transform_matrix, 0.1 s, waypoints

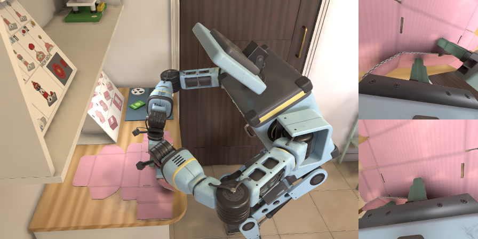R 548 -20 16, 20 24 -95, -12 -96 -27, 0. L 511 66 41, -7 -42 -90, -16 -89 43, 0. Base. Camera 631 908 915, -18 -79 -58, -98 22 0
right matrix: 0.973 -0.116 0.201 0.548 -0.164 -0.956 0.242 -0.020 0.164 -0.268 -0.949 0.016; gripper: 0.000
left matrix: 0.984 -0.164 -0.068 0.511 -0.177 -0.889 -0.422 0.066 0.009 0.427 -0.904 0.041; gripper: 0.000
base: 0.000 0.000 0.000

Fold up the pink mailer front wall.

right matrix: 0.979 -0.109 0.170 0.544 -0.148 -0.960 0.238 -0.019 0.138 -0.258 -0.956 0.003
left matrix: 0.986 -0.153 -0.070 0.516 -0.169 -0.900 -0.402 0.067 -0.001 0.408 -0.913 0.016
base: 0.000 0.000 -0.001
